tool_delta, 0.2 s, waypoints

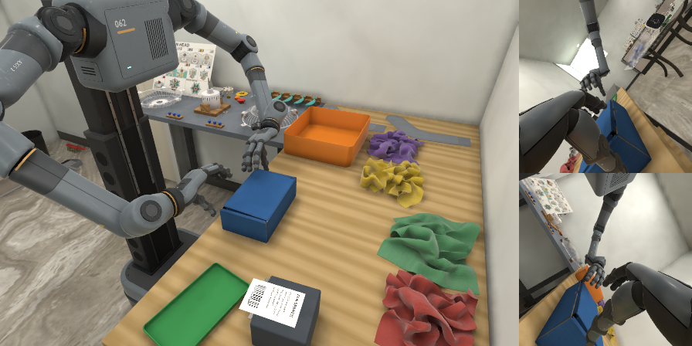R -136 496 657, 57 70 42, 19 -62 77, 80, tips 17 -3 123, 28 91 125, 6 95 124, -17 96 121. L -32 550 857, -2 82 -57, 50 50 71, 96, tips 17 13 122, 29 -104 124, 6 -107 125, -18 -107 121. Base. Camera 639, -2 55 83, 100 4 0

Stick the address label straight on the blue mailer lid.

R486483488501491514484t500506500i499488500m500488500r501489500 L494498501492505497500t500500500i500498499m500499500r500500500 B500500500
